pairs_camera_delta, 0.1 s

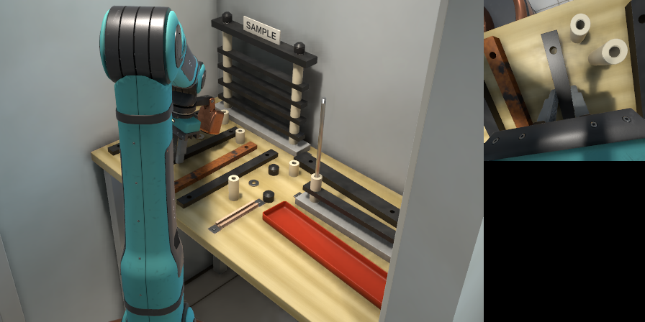R -173 -14 1643, -16 88 45, -64 -44 63, 26. Camera 945, 0 -82 -57

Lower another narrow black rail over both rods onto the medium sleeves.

position x=+2 y=-16 z=-13 rotation rx=-0.1 ry=+0.0 rz=+0.0 grip=-26
